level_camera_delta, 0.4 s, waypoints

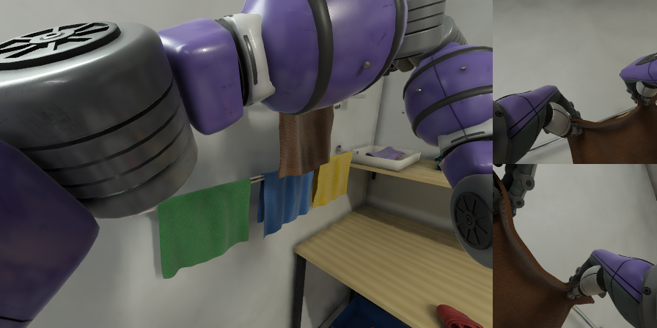R 219 -74 591, -20 53 82, -37 -82 44, 0, tips 15 39 127, 25 50 126, 9 52 128, -10 43 56. L 97 -74 464, -20 53 82, 37 82 -44, 0, tips 14 -38 126, 24 -52 126, 4 -50 126, -10 -43 56. Base. Head 0 15. Camera 1397, 0 26 97, 100 0 0

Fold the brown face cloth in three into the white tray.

R500500502500500500500t502527491i496489496m497486493r500499501 L501501501500500500500t502476491i497509496m501511494r500500500 B581448486 E500501
